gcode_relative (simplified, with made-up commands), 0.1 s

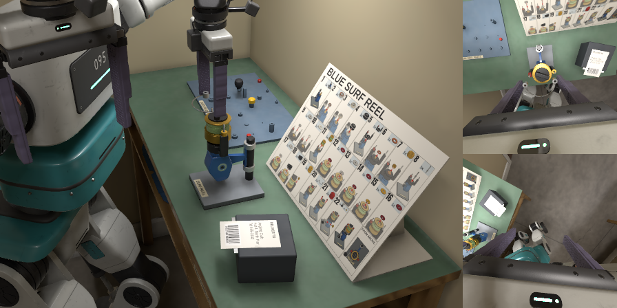R 243 -279 405, 0 0 -100, -63 -78 0, 128. L 322 146 243, 1 1 -100, 54 -84 -1, 91. Base. Camera 552 -786 757, -16 81 -56, 98 20 1

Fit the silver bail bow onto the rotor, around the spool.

T2 G91 G1 X-0.9 Y-2.1 Z-4.5 A0.0 B-0.1 C0.6 S80.8
